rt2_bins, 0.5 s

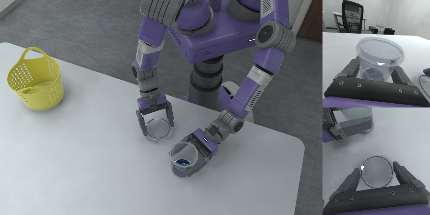R 312 -382 31, 52 0 -86, 0 -100 0, 94. L 483 -367 50, 27 -94 -22, -96 -27 0, 80. Camera 879 -594 954, -56 22 -80, 37 93 0

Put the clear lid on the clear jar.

0 128 128 127 128 128 128 109 128 128 128 128 128 128 66
